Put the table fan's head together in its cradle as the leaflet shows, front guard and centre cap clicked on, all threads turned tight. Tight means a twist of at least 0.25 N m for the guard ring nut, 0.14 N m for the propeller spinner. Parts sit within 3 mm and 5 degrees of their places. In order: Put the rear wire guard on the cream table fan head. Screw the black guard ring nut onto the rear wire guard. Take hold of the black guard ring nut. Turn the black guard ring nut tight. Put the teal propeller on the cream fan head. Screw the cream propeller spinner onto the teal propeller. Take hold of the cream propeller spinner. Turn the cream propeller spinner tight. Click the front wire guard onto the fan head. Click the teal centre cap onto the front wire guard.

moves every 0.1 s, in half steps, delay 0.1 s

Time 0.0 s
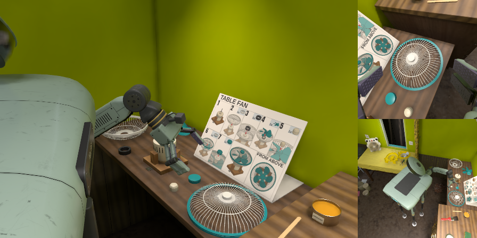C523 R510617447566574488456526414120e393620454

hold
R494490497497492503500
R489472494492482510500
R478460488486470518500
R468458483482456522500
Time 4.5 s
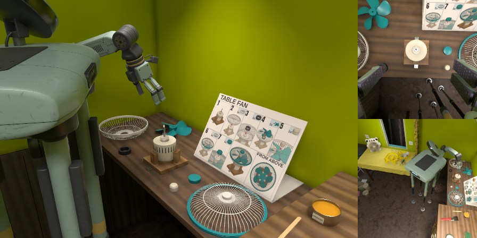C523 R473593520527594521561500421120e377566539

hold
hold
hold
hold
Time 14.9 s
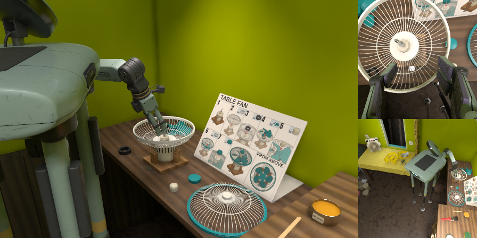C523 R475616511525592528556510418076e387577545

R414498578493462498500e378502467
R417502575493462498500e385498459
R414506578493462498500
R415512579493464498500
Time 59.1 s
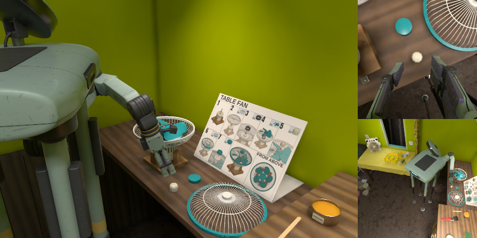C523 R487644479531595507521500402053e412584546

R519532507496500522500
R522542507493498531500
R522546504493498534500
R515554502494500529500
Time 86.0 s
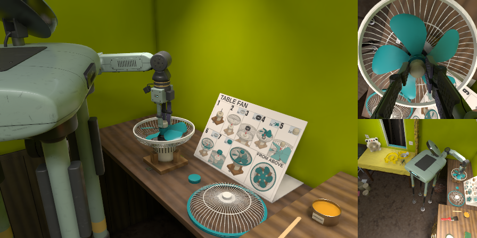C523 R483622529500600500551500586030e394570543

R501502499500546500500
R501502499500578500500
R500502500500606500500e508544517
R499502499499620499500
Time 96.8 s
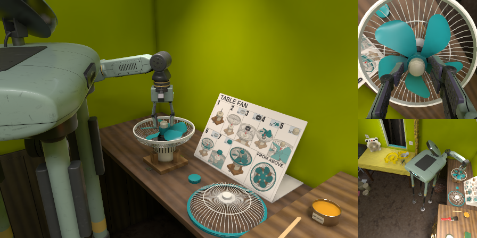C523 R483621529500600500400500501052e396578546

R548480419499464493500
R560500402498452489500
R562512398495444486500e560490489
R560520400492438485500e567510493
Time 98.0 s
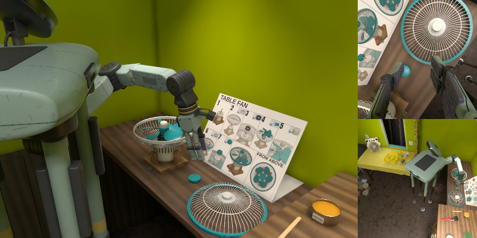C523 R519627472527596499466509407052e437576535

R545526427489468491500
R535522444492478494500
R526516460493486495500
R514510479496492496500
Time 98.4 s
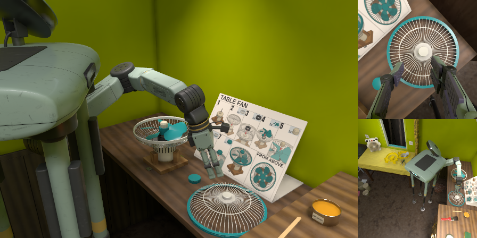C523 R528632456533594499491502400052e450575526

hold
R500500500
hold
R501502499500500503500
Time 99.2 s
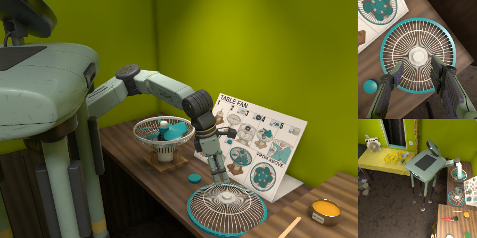C523 R532636453528596499495500400052e456577522

R520534495503500533500
R517538498501500531500
R510546499502500523500
R504548499502500511500
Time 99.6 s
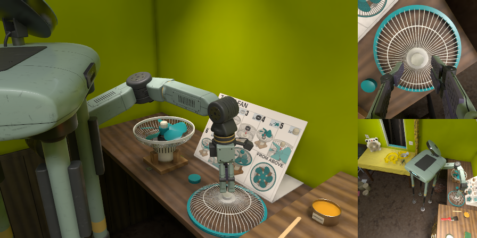C523 R537644452505600499494500400052e466582513

R501542499
R500532500
R500516500
hold
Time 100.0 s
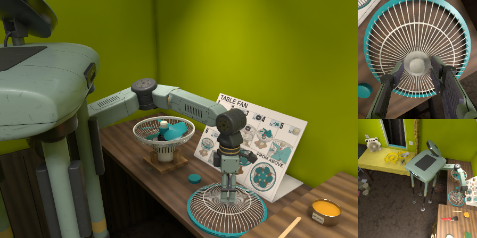C523 R537652452500600500494500400052e469587511

R500500500
hold
R499500501500500500460
R500500500500500500460
R500500500500500500460
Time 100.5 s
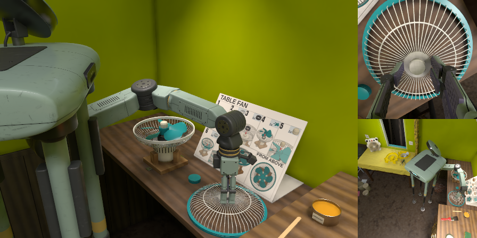C523 R537653452500600500494500400050e469587511

R500500500500500500460
R500500500500500500460
hold
hold
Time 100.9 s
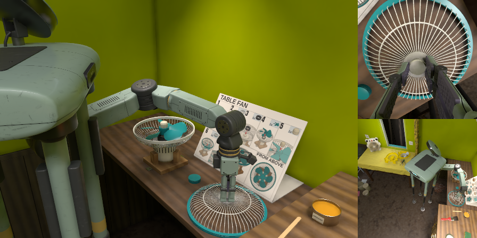C523 R537653452500600500494500400031e469587511

hold
R500496500
R500474500
R500444503500498500500
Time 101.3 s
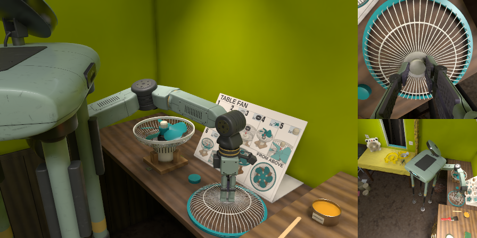C523 R537653452500600500494500400030e469587511

R495418507500494500500
R491402514500490500500
R483400526500486500500
R476404536500484500500
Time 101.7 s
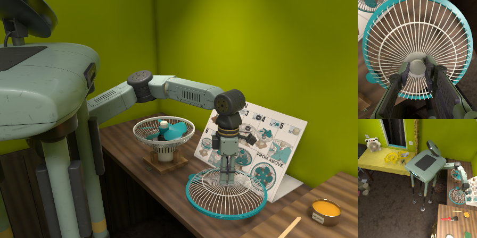C523 R536635454500600500499500400030e466580511

R468412548500484500500
R462420556500484503500
R457428563500480503500
R453434567501480501500
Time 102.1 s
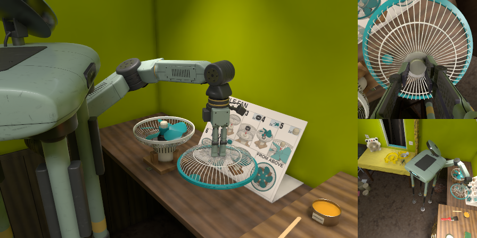C523 R528616465500600500512500401030e457570517

R448442574500480500500
R447448578500478500500e433482542
R445456579501478501500e433486539
R443460584500478503500
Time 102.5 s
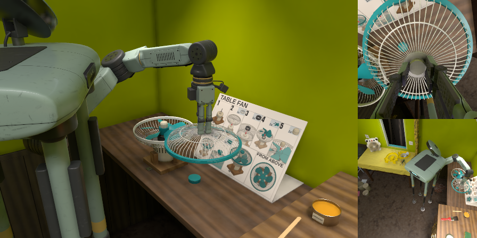C523 R517604481501600500528500404030e443564525

R442466585500478503500
R442472585500478500500
R441478586501480501500
R439484588501482501500
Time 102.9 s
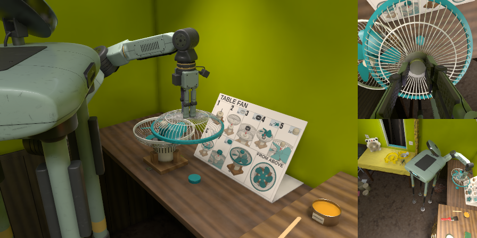C523 R504597499501600500543500410030e427561533

R439490588499482501500
R441496586499482501500
R441506586501484501500
R444518581501488501500
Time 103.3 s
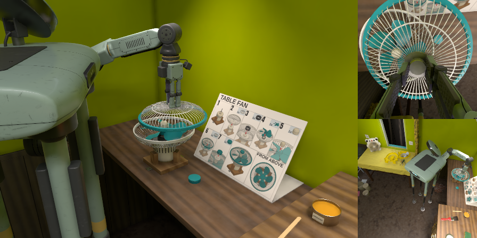C523 R491596517500600499554499416030e409562538

R457538563500490500500e448532520
R474554540500494500500
R489556518
R497544506501498501500
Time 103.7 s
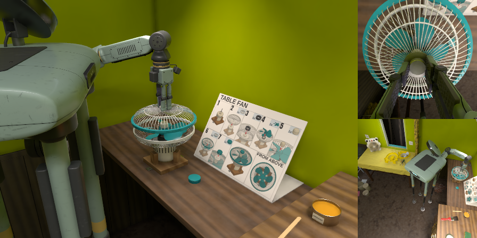C523 R483605529500600500559500420030e398568542

R501522499
R500506497
hold
hold
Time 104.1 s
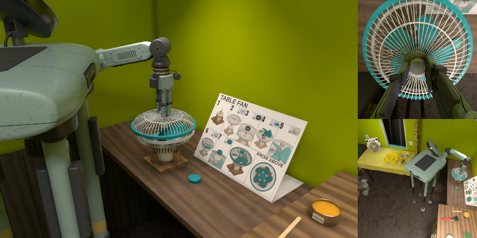C523 R483609529500600500560500420030e397570543

R500500500
R500504500
R500508500
R501510499
R501510499
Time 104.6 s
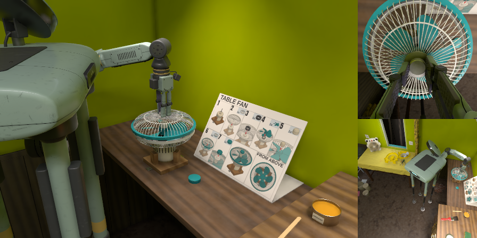C523 R483610529499600500560500420030e396570543

R500510500
R500510500
R500510500
R500510500
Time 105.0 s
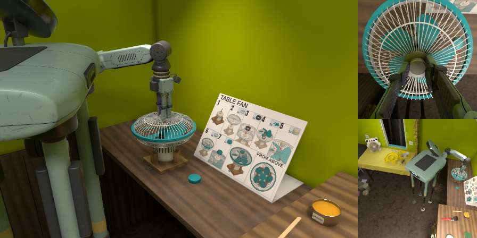C523 R483613529500600500560500420030e396571543

R500510500
R500516500
R500520500
R500524500500500500500
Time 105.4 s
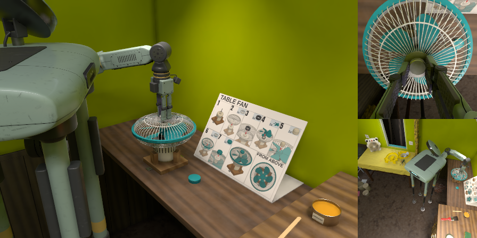C523 R483613529500600500560500420030e396572544

R500530500
R500532500
R501500501
hold
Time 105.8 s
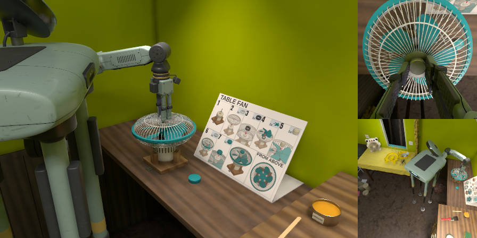C523 R483613529501600501560500420030e396572544

hold
hold
hold
hold
R500498500
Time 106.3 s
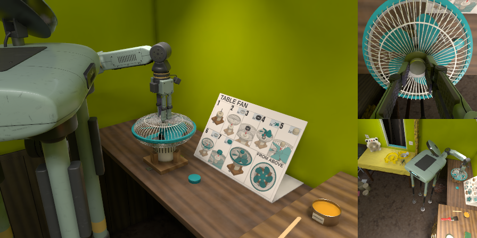C523 R483613529500600500560500420030e396572544

R500496500
hold
hold
R500498500
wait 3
R500498500500500500535
R500496500
hold
hold
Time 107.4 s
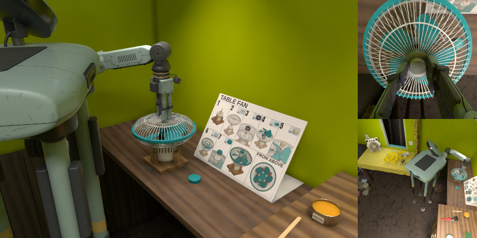C523 R483613529500600500560500420039e396571543

hold
R499496499
R500476497501500499500
R506456489503498497500
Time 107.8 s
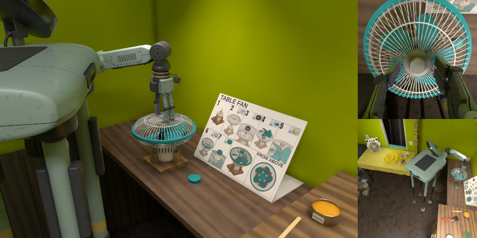C523 R483612529500600500560500420065e396571543

R523454463504492496500
R542466433509486495500e545464481
R551490416513484491500e563488489
R551508413515482489500e567498491
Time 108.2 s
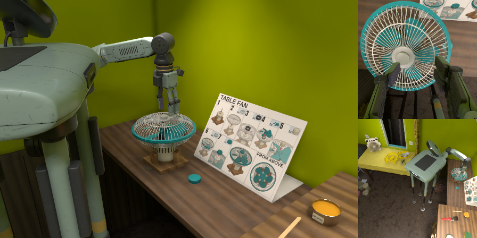C523 R489604519503600506566502425065e401565540

R551520416513480488500e573508491
R551526413515478487500e579504485
R551536413513478485500e583514484
R548540419512480484500e580512478
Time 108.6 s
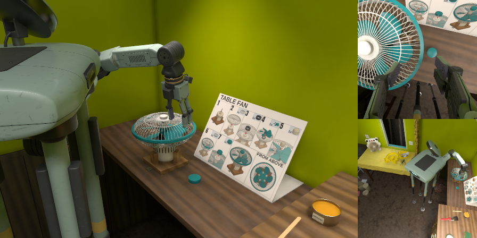C523 R500608501510598518577504436065e417565538

R546552423511482485500e579508471
R540560434511484488500e576524477
R525578459508490490500e556544493
R508592488503494494500e525548510
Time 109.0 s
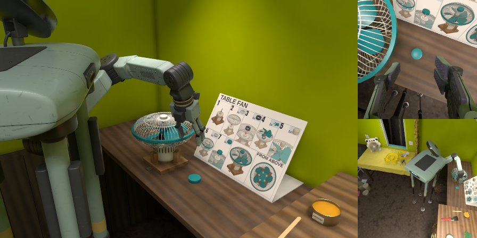C523 R510620485516595528584501446065e435568533

R495588510
R491582517
R492564515
R494546511
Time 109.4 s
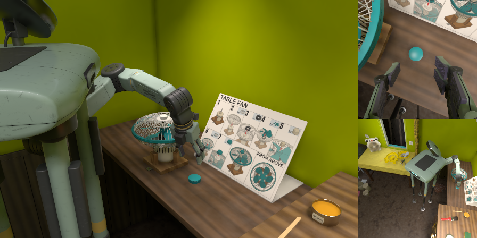C523 R509639487517594529586501448065e438577535

R497524506
hold
hold
hold
R504520507
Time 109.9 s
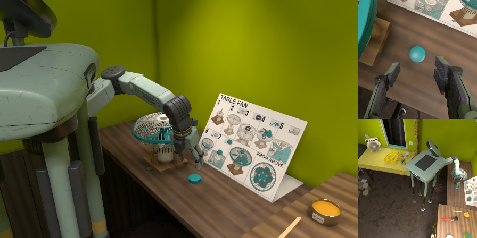C523 R509643488517594529585500448065e437580537

R508542515
R510560518499500499500
R512564519
R510558518
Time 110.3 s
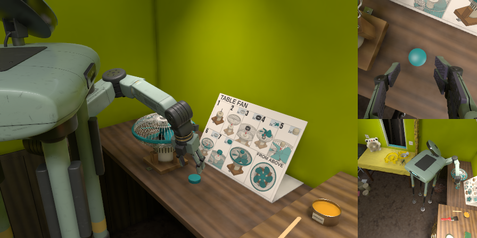C523 R510651490518594529585500448065e437584538

R508546515
R507536510
R505526509
R504514504
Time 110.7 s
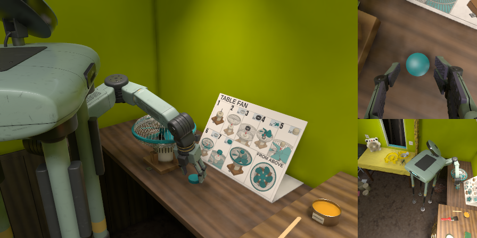C523 R512662494518594529585500448065e438589539

hold
hold
hold
R500500500500500500460
R500500500500500500460
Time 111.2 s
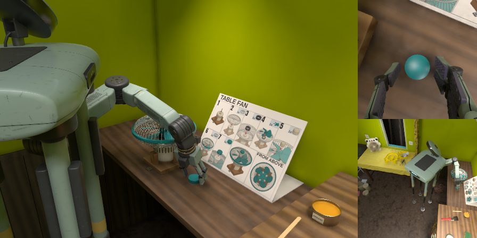C523 R512664494518594529585499448065e438590539

R500500500500500500460
R500500500500500500460
R499500501500500500460
R500500500500500500490
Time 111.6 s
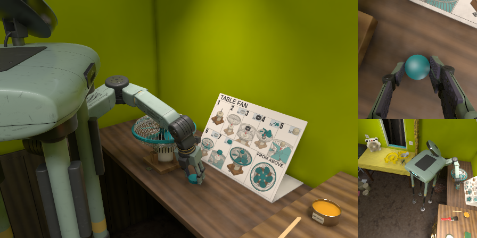C523 R512664494518594529585499448047e438590539

R500500500500500500490
R500500500500500500490
R501486499
R506462492
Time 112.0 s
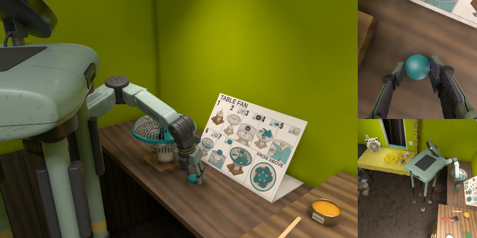C523 R512664494518594529585499448046e438590539

R511434488
R514410482500502500500
R511398485500504500500
R508394490500508500500
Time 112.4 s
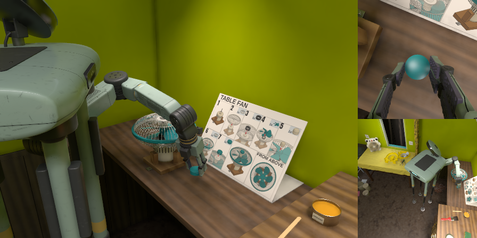C523 R514651492518594528585499447046e438584537

R500396500501510501500
R491396511501512501500e473464500
R480400523500512500500
R470406535500514500500
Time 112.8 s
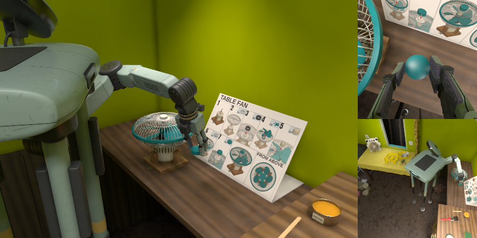C523 R514628491520594527581500441046e435574536

R459416548500514500500
R453428556500514500500
R446438565501514501500
R440450573501514501500e418512526
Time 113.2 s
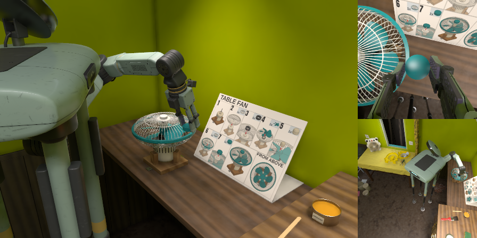C523 R506609501524594525574499433046e421570539

R435464578501514501500e417526527
R435478580500512500500
R437494576501510501500
R441512569501508501500e410520508
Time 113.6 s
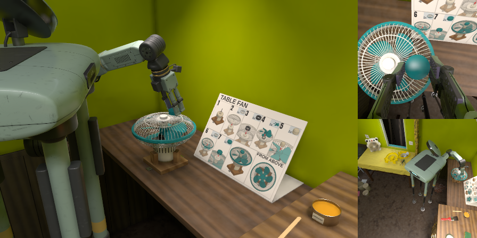C523 R492601516526594522567499426046e402574544

R458526552500506503500e425508501
R473534533499504501500e449512500
R489528515500502500500
R497514506
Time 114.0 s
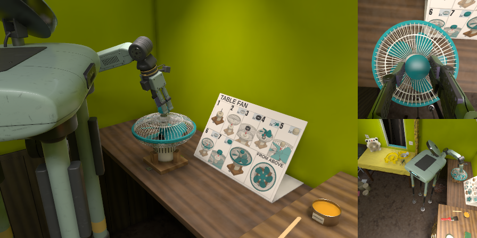C523 R483605528526594521563499423046e387578545

hold
hold
R500500500
R500504500
R500510500
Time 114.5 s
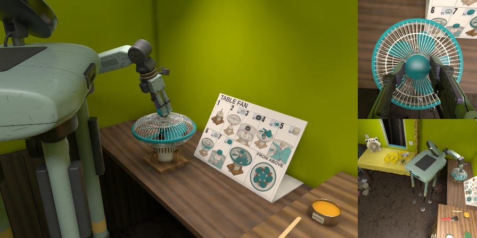C523 R482607528527594521563500422046e386579546

R501512501
R500512500499502501500
R501512499
R501512499500500500500
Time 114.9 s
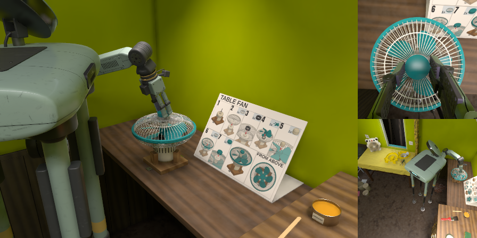C523 R482609528526594521563500422046e386580546

R500512500
R497512500
R500512500
R500514500
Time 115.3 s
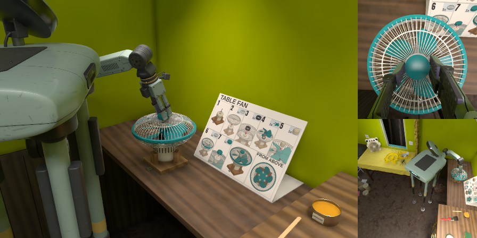C523 R482611528527594521563500422046e385581546

R500518500
R500520500
R500526500
R501502501499500501500
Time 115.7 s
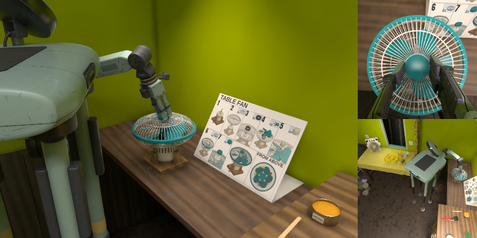C523 R482612528528594522563500422046e385581546

hold
R500500500
hold
hold
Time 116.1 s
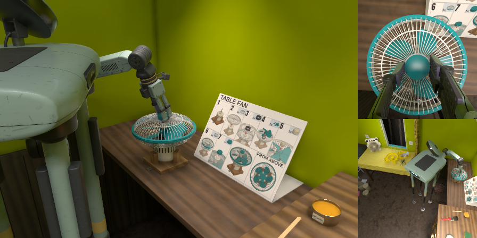C523 R482612528527594521563499422046e385581546

hold
R500498500499500501500
R500496500
hold
hold
R500500500
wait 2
